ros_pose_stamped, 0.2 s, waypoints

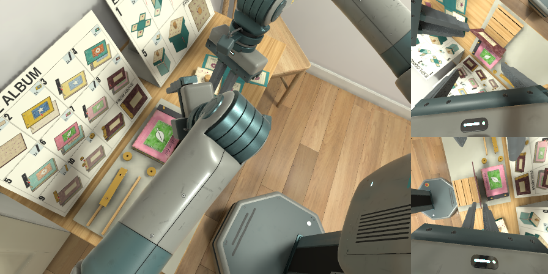R 537 -89 182, 6 25 -97, 96 -28 -1, 20. L 559 45 234, 44 -28 -85, -62 59 -51, 128. Base. Camera 433 277 732, 11 -42 -90, -86 -50 13
right_pose: {position: {x: 0.5368, y: -0.0887, z: 0.1817}, orientation: {x: -0.793, y: -0.595, z: -0.101, w: 0.084}}
right_gripper: {position: 0.0198}
left_pose: {position: {x: 0.5591, y: 0.0447, z: 0.2339}, orientation: {x: -0.393, y: 0.879, z: -0.225, w: 0.149}}
left_gripper: {position: 0.1280}
base: {forward: 0.0000, left: 0.0000, turn_left: 0.000}

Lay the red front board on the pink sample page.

right_pose: {position: {x: 0.5422, y: -0.0682, z: 0.1717}, orientation: {x: -0.696, y: -0.702, z: -0.106, w: 0.109}}
left_pose: {position: {x: 0.5598, y: 0.0442, z: 0.2337}, orientation: {x: -0.736, y: 0.622, z: -0.267, w: 0.037}}
base: {forward: 0.0000, left: -0.0007, turn_left: 0.000}
